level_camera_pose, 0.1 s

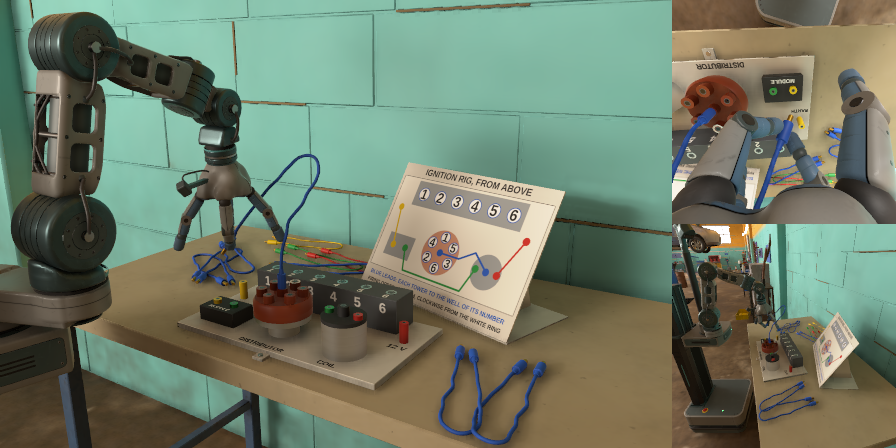R -215 367 1220, 2 99 12, -14 -12 98, 9, tips 0 -14 156, 98 0 155, 0 14 157, -97 0 156. Base. Camera 529, -1 27 96, 100 2 0
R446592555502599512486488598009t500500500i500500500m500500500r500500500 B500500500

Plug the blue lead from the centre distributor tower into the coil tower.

R460592545504598520460483590000t500518489m500472482r499500499
